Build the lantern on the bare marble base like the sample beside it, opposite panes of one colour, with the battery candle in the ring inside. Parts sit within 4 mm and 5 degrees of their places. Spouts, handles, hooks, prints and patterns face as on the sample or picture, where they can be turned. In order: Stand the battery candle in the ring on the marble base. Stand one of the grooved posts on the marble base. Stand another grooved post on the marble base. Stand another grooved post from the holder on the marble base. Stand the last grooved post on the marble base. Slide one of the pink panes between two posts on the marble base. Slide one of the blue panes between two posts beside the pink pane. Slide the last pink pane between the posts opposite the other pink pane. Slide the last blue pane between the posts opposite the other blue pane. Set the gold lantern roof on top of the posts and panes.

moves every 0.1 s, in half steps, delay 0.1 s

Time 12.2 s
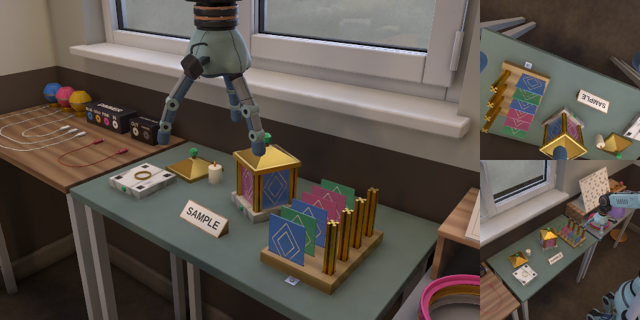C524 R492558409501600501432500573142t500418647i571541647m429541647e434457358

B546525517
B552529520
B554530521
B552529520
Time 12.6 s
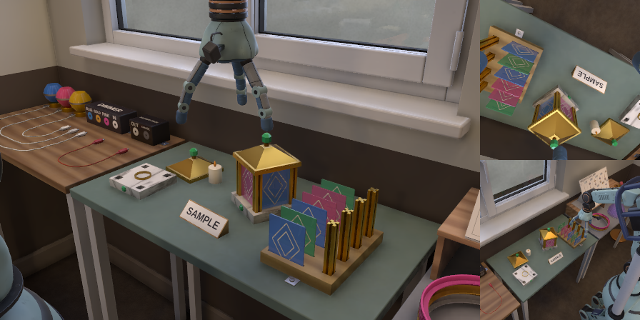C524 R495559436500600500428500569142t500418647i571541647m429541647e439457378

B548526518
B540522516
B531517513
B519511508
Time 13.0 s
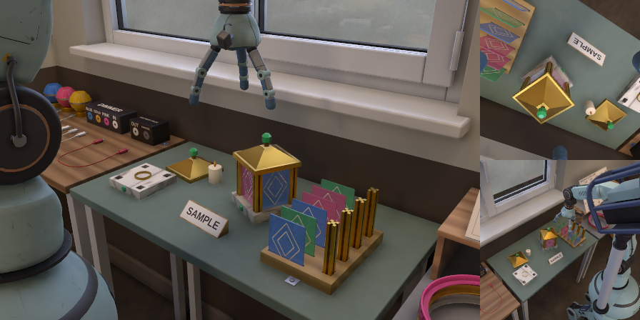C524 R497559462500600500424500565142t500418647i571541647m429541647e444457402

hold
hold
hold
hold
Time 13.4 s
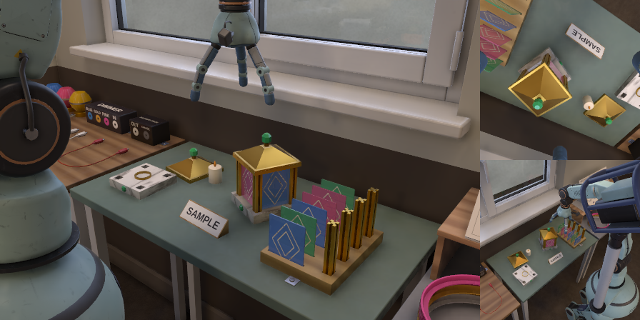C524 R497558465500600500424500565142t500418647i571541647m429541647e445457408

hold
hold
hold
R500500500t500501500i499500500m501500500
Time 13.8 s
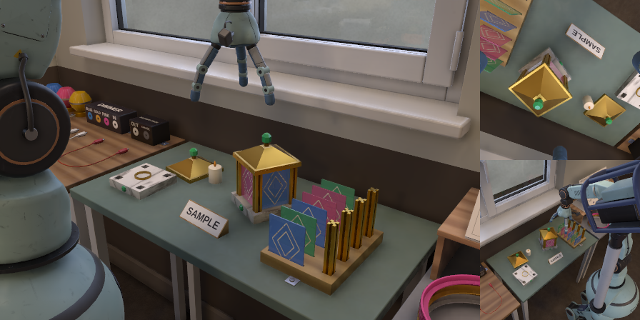C524 R497559466500600500424500565142t500418647i571541647m429541647e445457408

R498506510t500512500i490494500m510494500
R494516522502498498500
R487528538504498496500t500510499i491495499m509495499
R481538552506496496500t500507499i491495499m509495499
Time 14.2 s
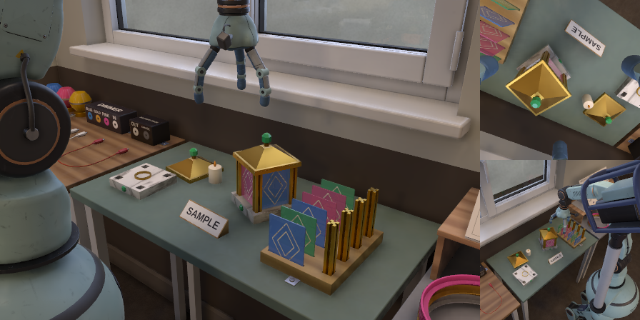C524 R496562470502600501423500564123t500430647i560535647m440535647e446458411

R477550566506496494500t500506500i490495500m510495500
R475558576506494492500t500505500i490494500m510494500
R475562580508494492500t500506500i489494500m511494500
R475562578508494494500t500507500i490494500m510494500
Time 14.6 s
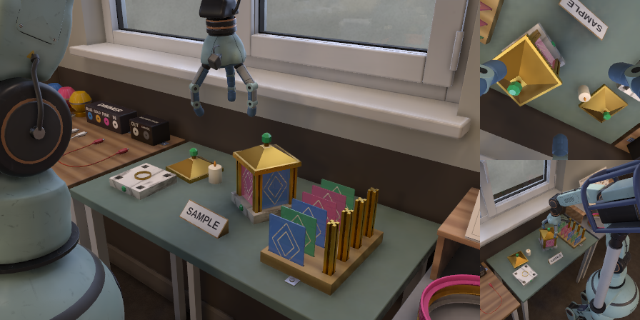C524 R491572484506600505421502561103t500437647i550529647m450529647e449461418

R475564578510496494500t500508500i491495500m509495500
R477566576510496492500t500509500i496497500m504497500
R477568574508494492500t500509500i497498500m503498500
R475570574508494492500t500509500
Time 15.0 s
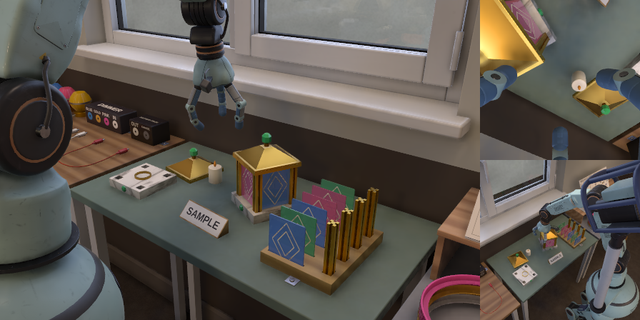C524 R486586500511599511419502559082t500447646i541523647m459523647e451468431

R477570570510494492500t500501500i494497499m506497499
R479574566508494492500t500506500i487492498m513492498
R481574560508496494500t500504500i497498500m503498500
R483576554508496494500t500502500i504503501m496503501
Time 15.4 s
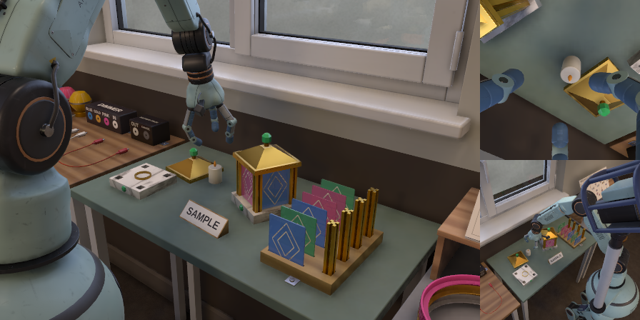C524 R482602515515598516417504555064t500455647i532519645m468519645e452478445

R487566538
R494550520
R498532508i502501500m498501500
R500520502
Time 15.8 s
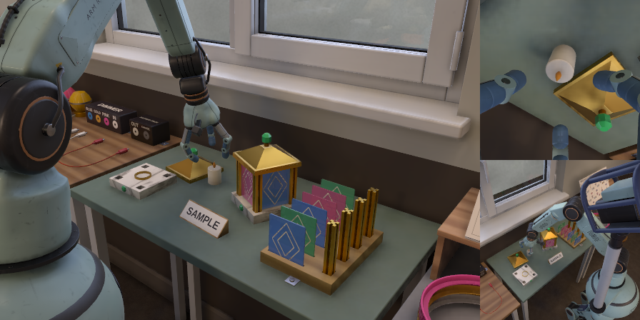C524 R479614523517597519416504554073t500455647i538522647m462522647e452488455

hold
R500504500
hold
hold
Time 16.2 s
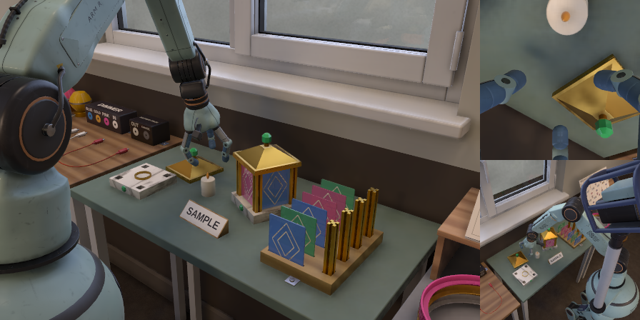C524 R479616523517597519416504554074t500455647i539523647m461523647e453490456

R500492494
R500486486
R498486476496506504500
R498488470492514510500
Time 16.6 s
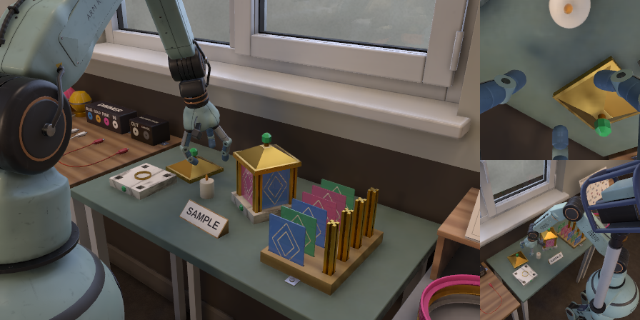C524 R479614521517597519416504554074t500455647i539523647m461523647e453489455

R498494466486520516500
R498496466484522518500
R498500468484522518500
R498502468484522518500
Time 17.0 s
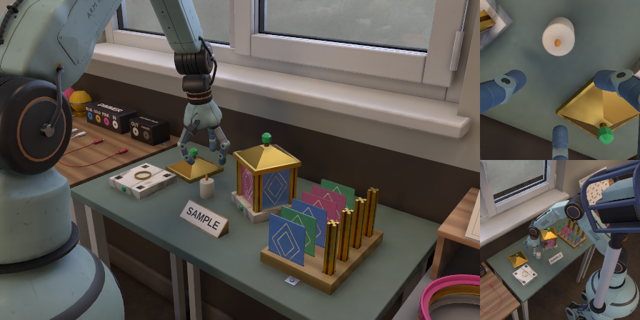C524 R478613513508599508425501566074t500455647i539523647m461523647e454487453

R496506466488516514500
R498508468494510508500
R498510480
R498510492
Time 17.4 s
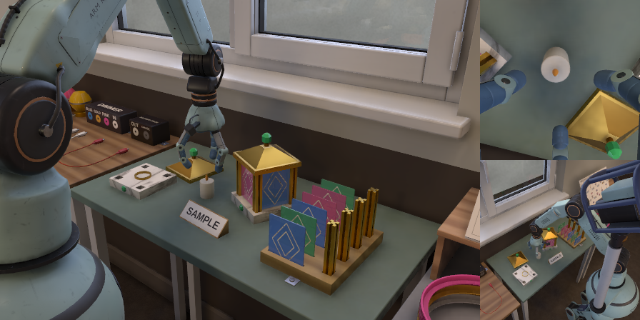C524 R478615506500600500432500574074t500455647i539523647m461523647e457488452

R500506498
hold
hold
hold
R500510496t500507494i496497495m504497495
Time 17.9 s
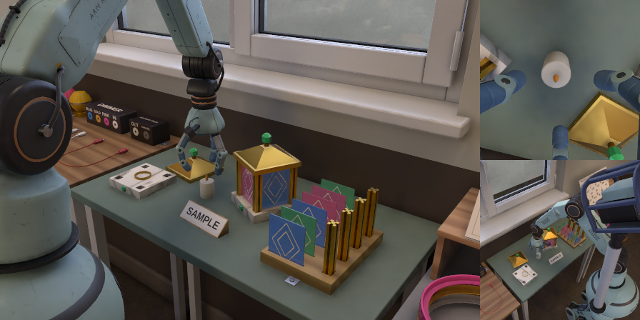C524 R478616506500600500432500574074t500455647i539523647m461523647e457488452

R500522492t500510490
R502538486t500506494i496497494m504497494
R502548484t500503495i496498494m504498494
R500552490t500501498i498499498m502499498
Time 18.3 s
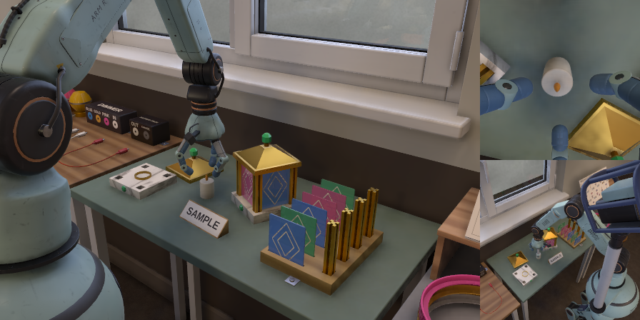C524 R478620504500600500432500574060t500464638i534519641m466519641e458490454

R500548496t500503501i495497500m506497500
R500536500t500498502i499499498m502499498
R500520500t500501500i499500499m501500499
R500510498t500504499i494497497m506497497
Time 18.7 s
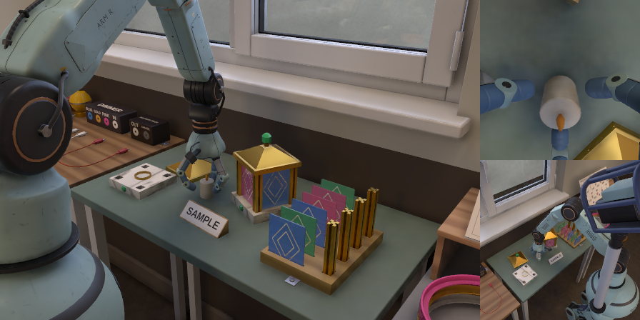C524 R478630503500600500432500574053t500465639i530517638m471517638e460496458

Rt500500499i500500498m499501498
R500500500t500500499i499499499m501499499
Rt500503498i496498498m504498498
Rt500502497i497499497m503498497
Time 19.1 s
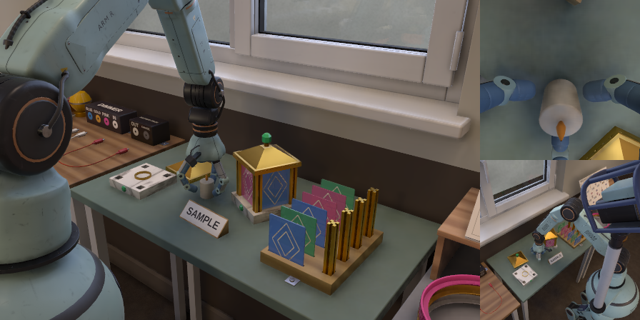C524 R478631502500600500432500574050t500466637i528516636m472516636e460497458

Rt500502499i501501500m499501500
Rt500506496i493496494m507496494
Rt500503498i496497499m504497499
Rm503498499
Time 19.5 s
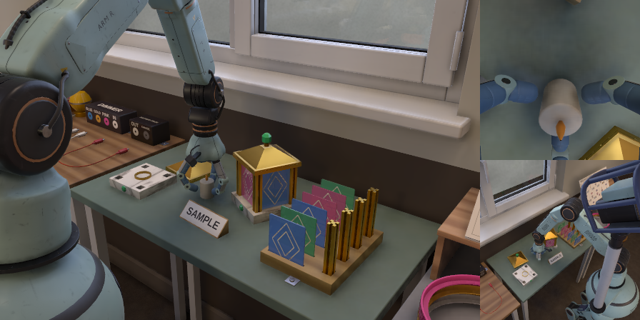C524 R478631502500600500432500574042t500470634i525515634m475515634e460497458

Rt500504499i499499500m501499500
Rt500507498i496498497m504498497
Rt500503500i500500499m500500501
Rt500500499i497498499m502498499
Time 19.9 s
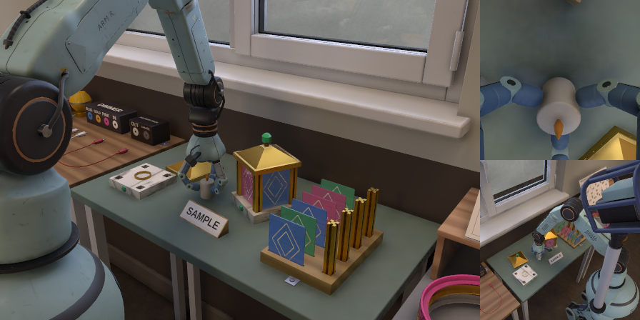C524 R478631502500600500432500574033t500475632i521512632m479512632e460497458

Rt500502499i495496498m505496498
Rt500502499i495497499m505497498
Rt500502499i497498499m503499498
Rt500501499i498499499m502500499
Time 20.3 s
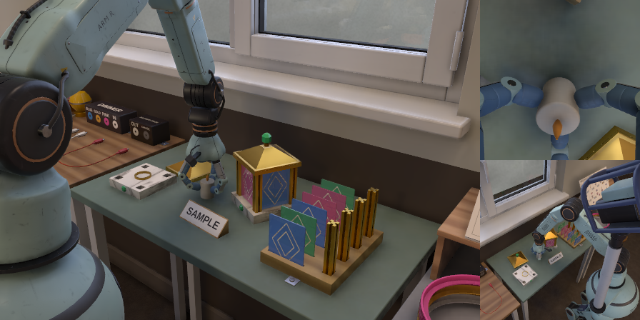C524 R478631502500600500432500574032t500474632i520511632m480511632e460497458

Ri499500499m501500499
Rt500500499i499500500m501500500
R500498500t500499500
R498486502i499500500m500499500
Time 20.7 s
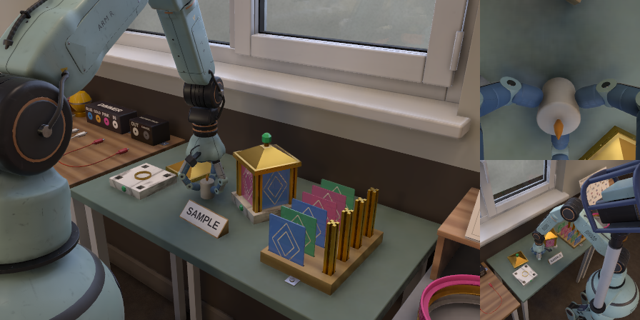C524 R478631502500600500432500574033t500474632i521512632m480512632e460497458

R492472504
R474454510t500501500i499499499m501499499
R454442517
R428444527
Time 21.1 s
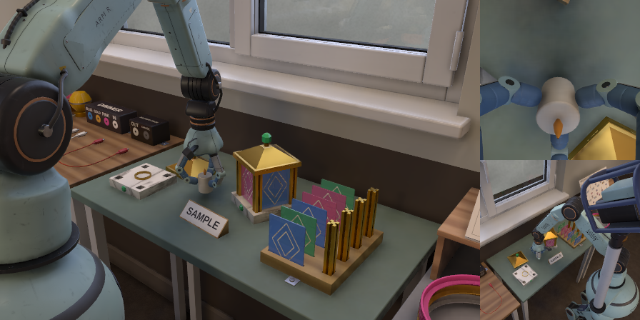C524 R475626504500600500432500574034t500473632i521512633m479511632e458493456

R410458533
R399472539i498499499
R395484541
R397496539
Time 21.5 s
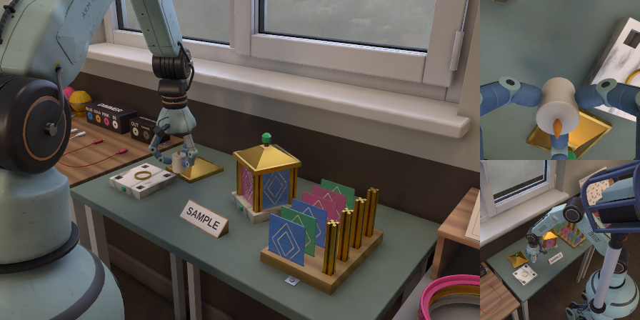C524 R457616510500600500432500574033t500473632i521512632m479511632e447487456

R406508535m502500500
R424520527
R450528519
R476526510
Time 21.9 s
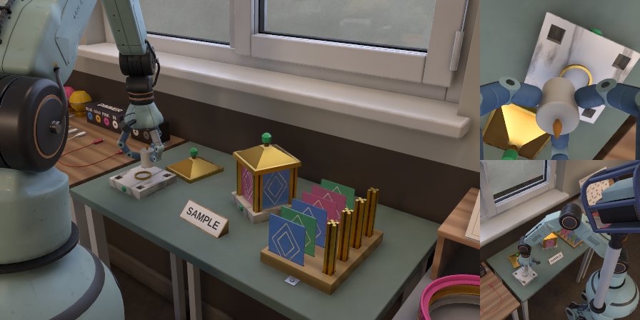C524 R437617518500600500432500574033t500473632i520511632m479512632e437490460

R492518504i499500500
R500508500m501500499
hold
hold
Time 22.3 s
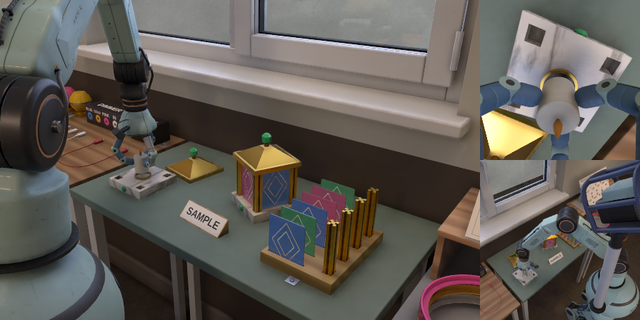C524 R434621519500600500432500574033t500473632i521512633m480512632e435493463

hold
R500506502498500500500
R500514506
R500516504498500500500m501499500
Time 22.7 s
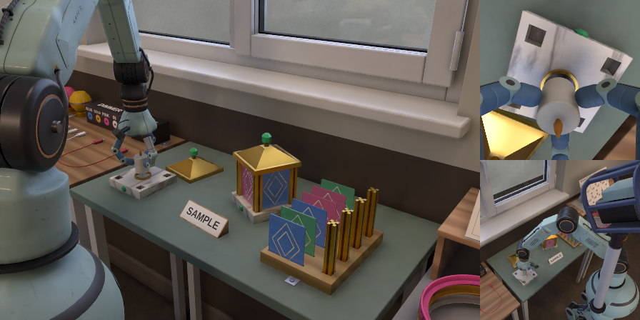C524 R434622519500600500432500574033t500473632i521512633m479512632e435494463

R500514502
R500512500
R500512500
hold
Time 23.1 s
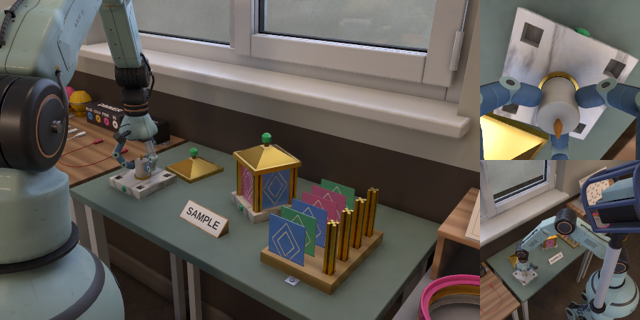C524 R434625520500600499432501574033t500473632i521512633m479512633e435496465

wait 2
Rm501500500
Ri499500500m501500500
Rt500499500i501501500m499501500
Rt500496500i503502500m497502500
Rt500494501i505503500m495503500
Rt500496500i506503500m494503500
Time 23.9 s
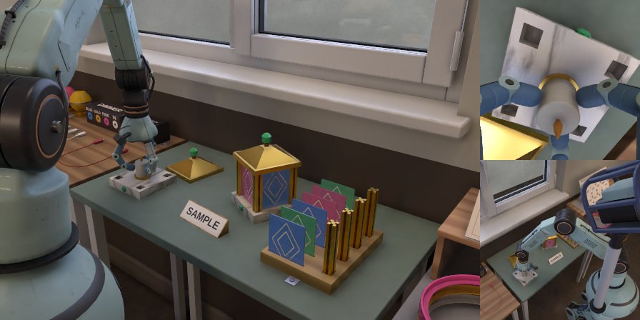C524 R434626520500600499432501574036t500472632i522513633m478513633e435497465

Ri504502500m496502500
hold
R500498500
R500488500t500501500
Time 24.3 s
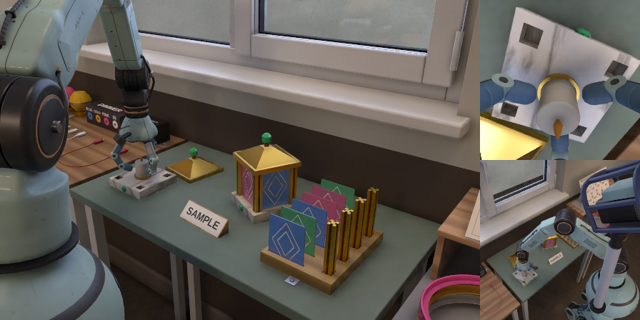C524 R434626520500600499432501574047t500468632i527516633m473515633e435497465

R500476500
R500460500
R500448500
R500452500
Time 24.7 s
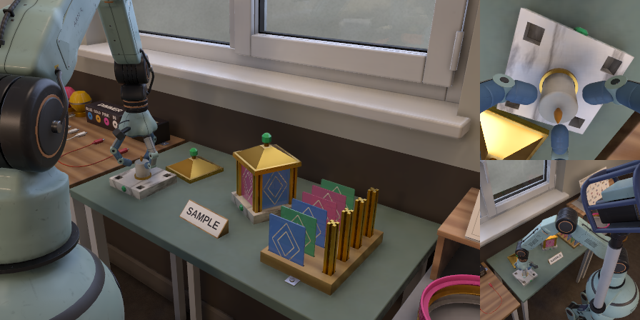C524 R434621520500600499432501574046t500469632i527516633m473516633e435494463

R500468498
R500484500
hold
hold
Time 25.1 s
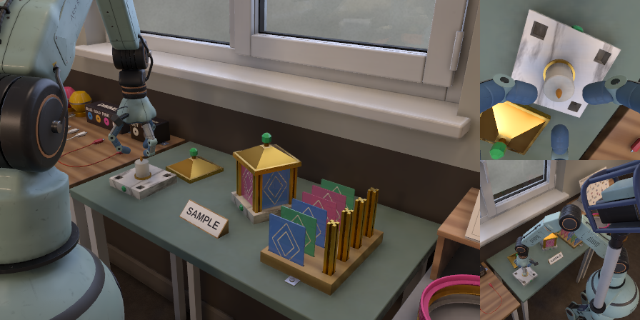C524 R434613520500600499432501574046t500469632i527516633m473516633e435489460

hold
R504490494t500504500i496497500m504498500
R512480486
R532476470i496497500m504498500
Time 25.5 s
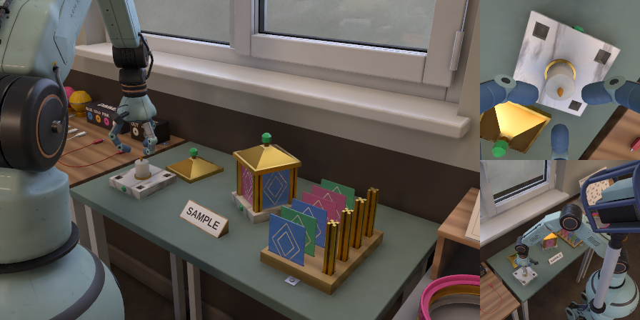C524 R435612519500600499432501574042t500471632i525514633m475515633e435488459

R551474455t500505500i495498500m504497500
R565474439500498500500t500502500i497499499m502499499
R575476429500496500500t500506498i493496496m507496496
R579478425t500500499i498499499m502499499
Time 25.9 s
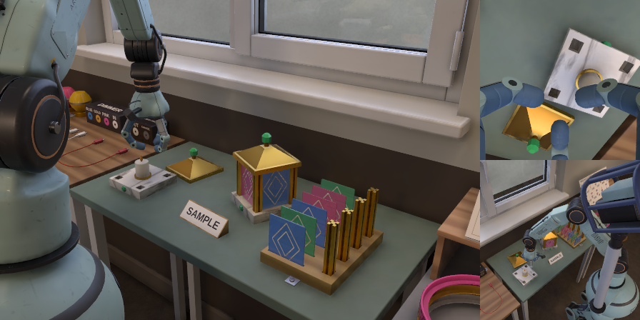C524 R446606508500600499432500573033t500475632i520512632m479512632e440481452

R579482425498496500500t500503498i494496497m506496497
R579484425t500499501i500500501m500500501
R579484427500498498500t500503500i496498499m504498499
R579486425500496498500t500500502i504502503m497502503
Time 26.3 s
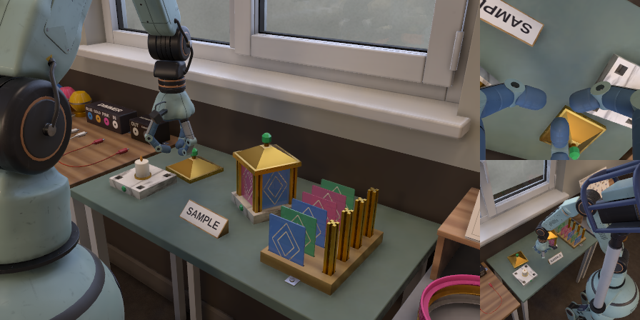C524 R463602492499600499430500571025t500477631i516509630m483510630e448473441

R577488425i504502502
R579488425498498500500
R579488427498498500500t500499500
R581490423500496500500
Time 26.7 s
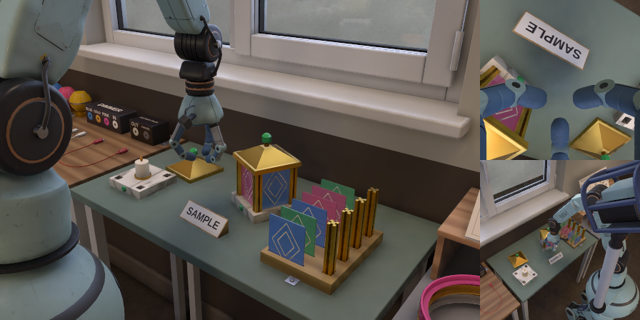C524 R480600476499600500428500570029t500478633i519511632m481511633e454469431

R579492425500496498500
R577492425
R579492425498498498500
R579492425498496500500
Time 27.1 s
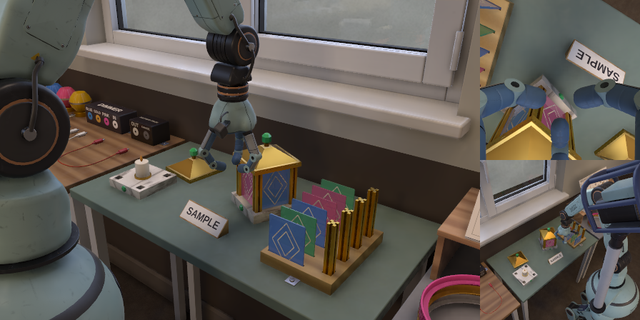C524 R497598459500600500427500568029t500477632i520511632m480511633e459466423

R579494427500496500500
R579496425
R579498425500498498500
R579498425498496498500
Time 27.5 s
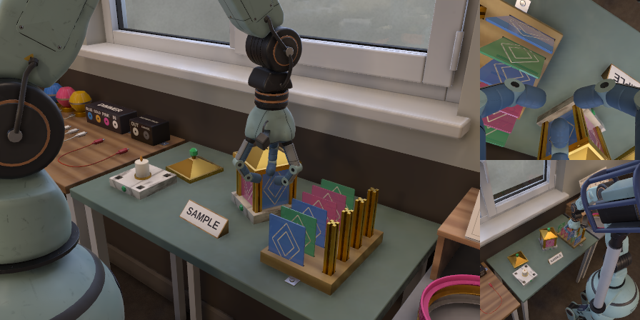C524 R514597442499600501425499566029t500477632i520511632m480511633e466467416

R577500427498496498500
R579504427
R573506429500498500500
R559512443
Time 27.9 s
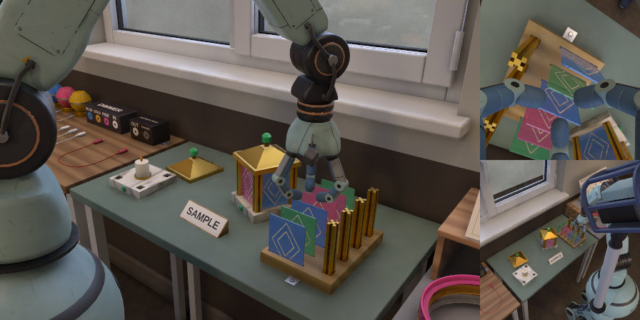C524 R531597426500600500424499565029t500477632i520511632m480511633e474469411

R545514459
R524516478498500498500
R508514492
hold
